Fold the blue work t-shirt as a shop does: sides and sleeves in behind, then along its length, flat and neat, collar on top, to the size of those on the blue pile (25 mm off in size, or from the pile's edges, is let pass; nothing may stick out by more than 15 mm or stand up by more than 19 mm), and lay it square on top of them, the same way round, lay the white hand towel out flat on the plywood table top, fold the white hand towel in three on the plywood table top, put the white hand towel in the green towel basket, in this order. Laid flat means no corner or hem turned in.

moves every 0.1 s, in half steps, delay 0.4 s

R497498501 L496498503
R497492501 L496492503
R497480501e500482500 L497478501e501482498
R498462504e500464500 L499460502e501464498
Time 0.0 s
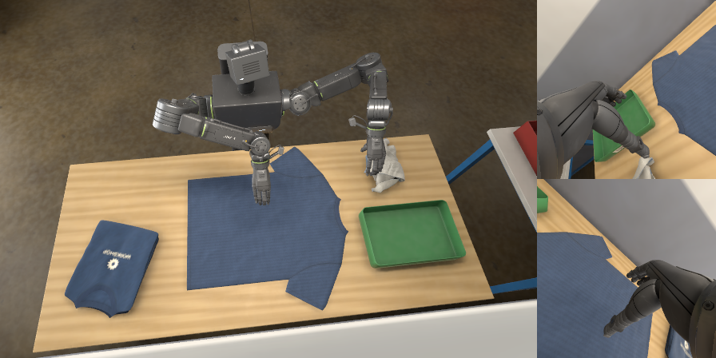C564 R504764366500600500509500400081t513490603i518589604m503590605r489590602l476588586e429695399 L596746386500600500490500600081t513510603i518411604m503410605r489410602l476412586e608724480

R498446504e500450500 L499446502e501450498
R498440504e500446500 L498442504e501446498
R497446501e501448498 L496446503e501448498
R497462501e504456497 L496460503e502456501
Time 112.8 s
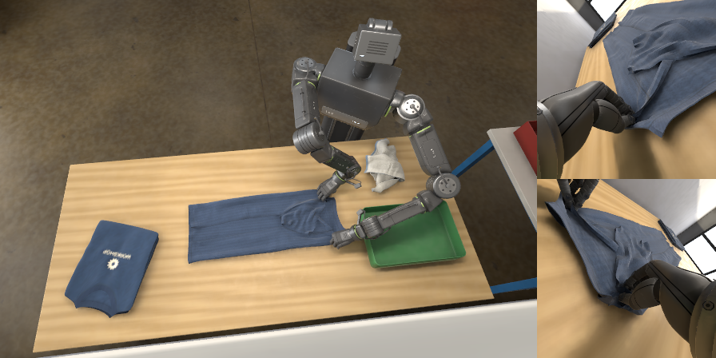C564 R573826385496600497416496445001t512538603i515552604m504550604r490548602l477548592e543730402 L579825334497600500598503518000t513465603i518457606m503457605r489462603l477460592e666755366

R495500504501498498500m500491496 L496496503
R494494503502498496500e479500500 L493492501501500498500
R491488504503496495500e470494500 L490488502
R489484503503496495500e469494499 L490486502500500496500
R489480503503496495500e471490503 L492486502500500496500
R487478502502496496500e470488502 L490484502500500496500
R479468500501496498500e464478504 L481472501499498497500e491494495
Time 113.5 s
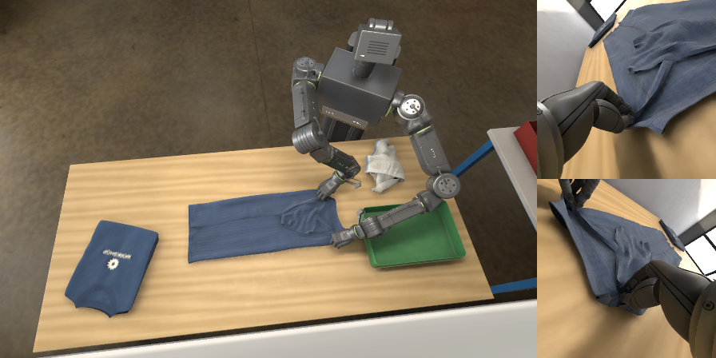C564 R573826385498600498417497444000t512538603i514552604m503550604r490548602l477548592e541730402 L579824334497600500598503518000t513465603i518457606m503457605r489462603l477460592e666754366

R470456500501494498500 L470460500e482486488
R464448499501494498500 L463450501500496500500
R462446500500492500500 L460446499500494500500
R462446500500492500500 L462444500500494500500
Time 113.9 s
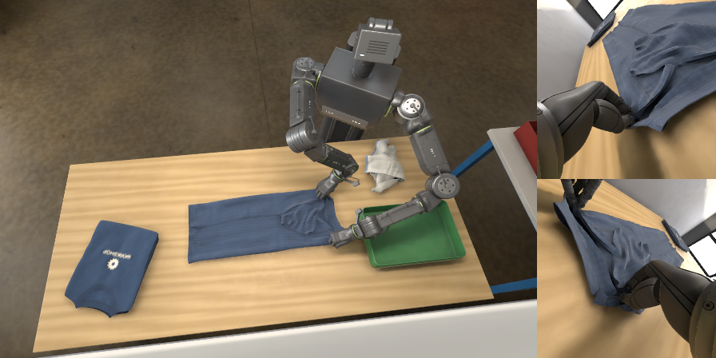C564 R570821385500600500419500442000t512538603i514552604m503550604r490548602l477548592e536727402 L576821334500600500598500518000t513464603i518457606m503457605r489462603l477460592e664753365

R462446500500492500500e448458518 L462444500500494500500
R460444499500494500500e441462521 L462444500500494500500
R460444499500494500500e449460523 L460446499
R460444499500492500500e462444525 L460444499500494500500
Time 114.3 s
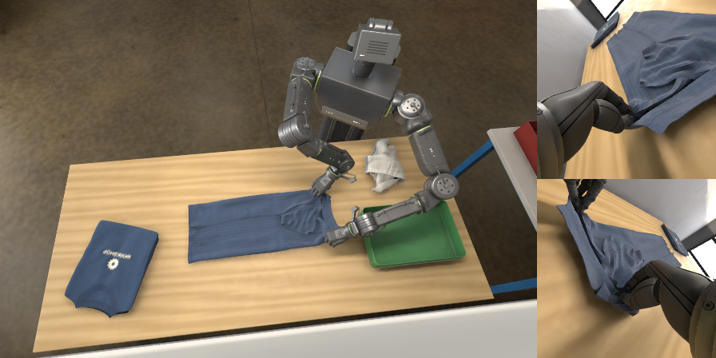C564 R564812384501600500421500438000t512538603i514552604m503550604r490548602l477548592e528719404 L570812333500600500598500521000t513465603i518457606m503457605r489462603l477460592e661750363

R462446500500492500500e474432527 L460444499
R462444500500492500500e477430531 L462444500500494500500
R461446502502494501500e469440533 L462444500
R459444501500494500500 L462444500500494500500
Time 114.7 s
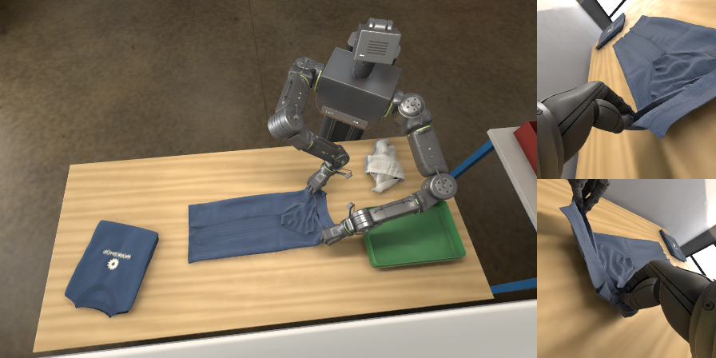C564 R558804384501600500424501435000t512538603i514552604m503550604r490548602l477548592e520712408 L564804333500600500597500524000t513465603i518457606m503457605r489462603l477460592e657747361

R460444499500492500500 L460444499
R460444499500492500500r500499500 L460446499498494499500
R463448501499494502500 L462448500
R474464502500496500500 L474462502500496500500
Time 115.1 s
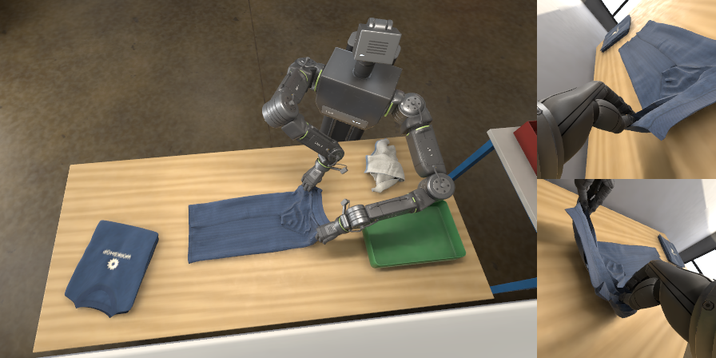C564 R552795383501600500426501432000t512538603i514552604m503550604r490548602l477548592e515701413 L558795332500600501596500526000t513464603i518457606m503457605r489462603l477460592e652744359

R487480502
L496492503
hold
hold
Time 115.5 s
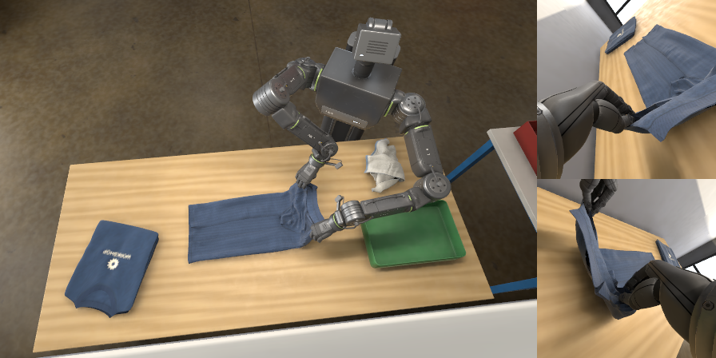C564 R545787383501600500429500429000t512538603i514552604m503550604r489548602l477548592e508694420 L552787332500600500596500529000t513464603i518457606m503457605r489462603l477460592e646740357

hold
hold
hold
hold
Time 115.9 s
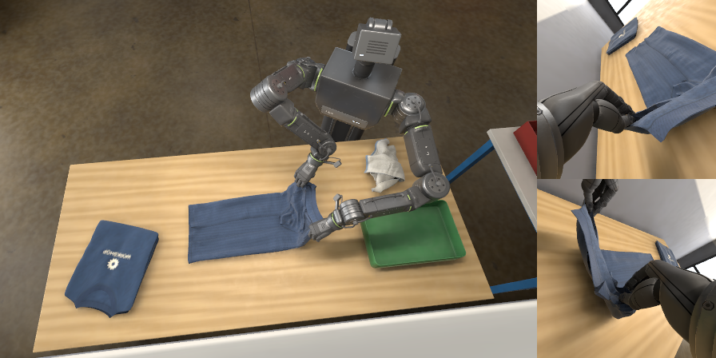C564 R545786383501600500429501429000t512538603i514552604m503550604r489548602l477548592e507694421 L551786332500600501596500529000t513464603i518457606m503457605r489462603l477460592e646740357

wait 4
B502497500
B505491500
B511482500
L492500502498500499500 B517472500
B522463500
B526456500
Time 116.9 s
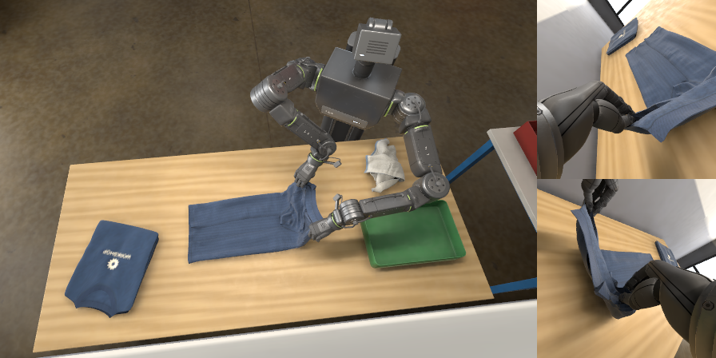C564 R544786383500600500429500429000t512538603i514552604m503550604r489548602l477548592e505694421 L550786332500600501596500529000t513464603i518457606m503457605r489462603l477460592e644740357

B529451500
B532446500
B533443500
B534442500
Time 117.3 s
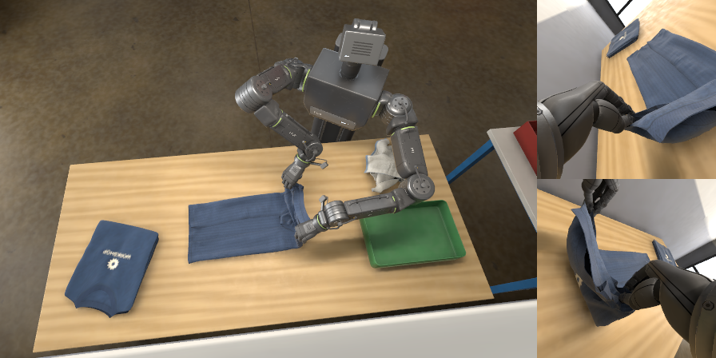C564 R523786381501600500429501429000t512538603i514552604m503550604r489548602l477548592e488694419 L529786330500600500596500529000t513464603i518457606m503457605r489462603l477460592e626740356

B534442500
B534444500
B532447500
B528452499
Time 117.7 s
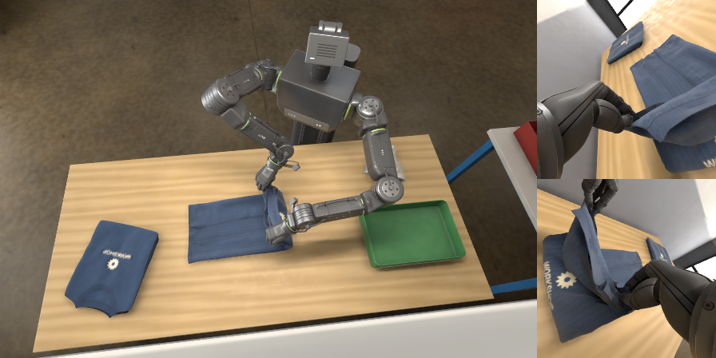C564 R498786379501600500429501429000t512538603i514552604m503550604r489547602l477548592e461694417 L504786328500600500596500529000t513464603i518457606m503457605r489462603l477460592e599740353

Li497524487m502510494 B524458500
B520465500
B516473500
L506498501t505467479 B511483500
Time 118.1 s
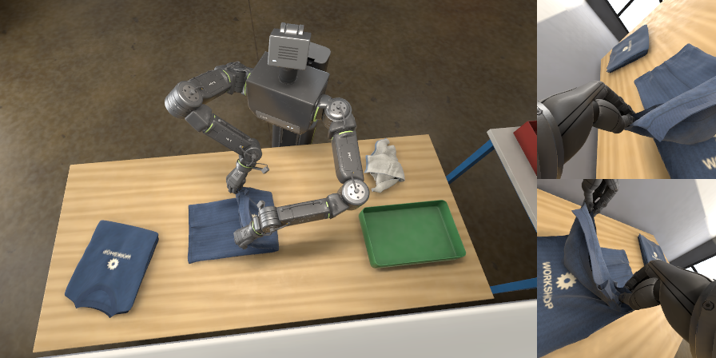C564 R469786376501600500429501429000t512538603i514552604m503550604r489547602l477548592e434694415 L474786325500600500596500529000t513464603i518457606m502457605r489462603l477460592e572740351

Lm503510495 B505492500
hold
hold
Lm503510494
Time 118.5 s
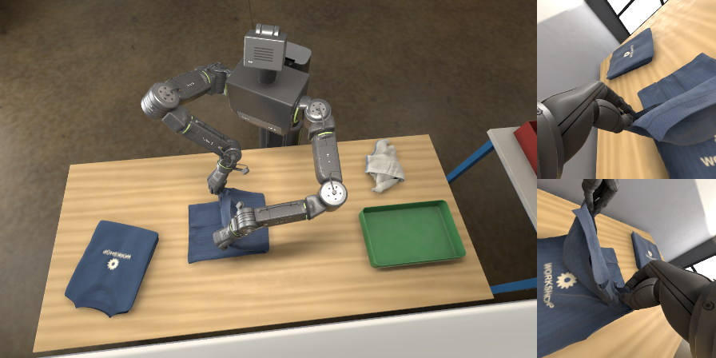C564 R456786376501600500429501429000t512538603i514552604m503550604r489547602l477548592e420694413 L462786325500600500596500529000t513463603i519456606m501457605r489462603l477460592e559740350

Lm503510494
hold
hold
hold
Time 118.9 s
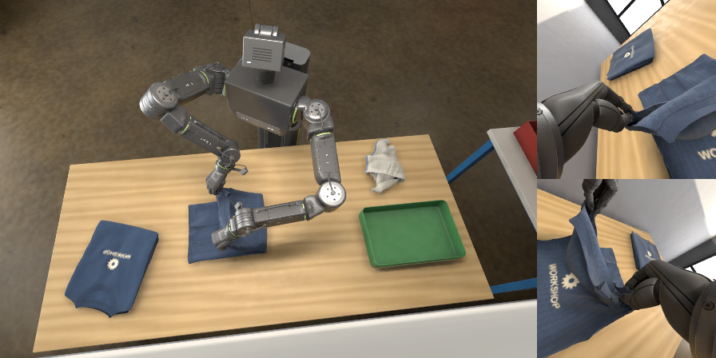C564 R458786376501600500429500429000t512538603i514552604m503550604r489547602l477548592e420694413 L464786325500600500596500529000t513462603i519456606m502458605r489462603l477460592e558740350

hold
hold
hold
hold
